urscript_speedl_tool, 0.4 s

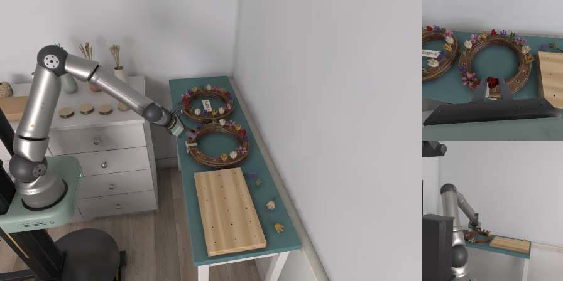R -65 809 946, 65 71 29, 41 0 -91, 27. Base. Camera 928, 2 67 74, 100 -2 0

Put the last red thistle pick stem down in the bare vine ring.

speedl(in_tool([-0.015, 0.000, 0.015, 0.00, 0.00, 0.00]), a=5)
rq_move(201)
set_base([0.000, 0.000, 0.000])
